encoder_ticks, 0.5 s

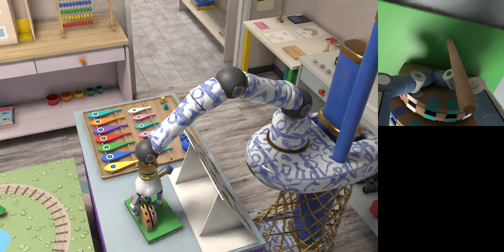R joints -10 54 -8 79 9 47 -82, 617 52 57, 1 0 -100, 14 99 0, 32, tips 0 -17 142, 3 -6 143, -43 20 147. Torso joints 548. Base. Camera 836 959 1140, -29 -73 -62, -94 35 2
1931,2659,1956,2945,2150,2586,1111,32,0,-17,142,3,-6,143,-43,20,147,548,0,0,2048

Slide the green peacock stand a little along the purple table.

1938,2656,1961,2952,2140,2589,1086,17,0,-10,138,-21,-13,124,-2,1,132,548,0,0,2048
